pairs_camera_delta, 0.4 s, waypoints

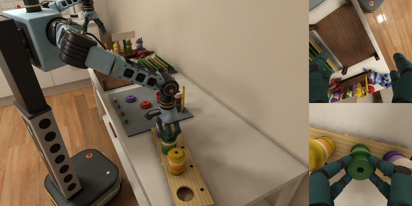R 55 122 851, 5 83 55, -42 -48 77, 27, tips 19 -22 130, 19 21 130, -19 24 131, -19 -23 131. L -395 -468 1389, 5 81 59, -100 0 9, 112, tips 19 66 131, 19 -66 131, -19 -66 131, -19 66 131. Base. Camera 707, -5 -83 -55

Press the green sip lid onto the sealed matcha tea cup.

R: position x=+1 y=-5 z=-4 rotation rx=+0.0 ry=-0.2 rz=+0.3 grip=-15 thumb thumb_x=-1 thumb_y=+15 thumb_z=-5 index index_x=+1 index_y=-23 index_z=-9 middle middle_x=+1 middle_y=-24 middle_z=-9 ring ring_x=+0 ring_y=+24 ring_z=-9 | L: position x=+3 y=+0 z=-1 rotation rx=+0.0 ry=-0.1 rz=+0.1 | base forward=+0 left=+0 turn_left=+0.0
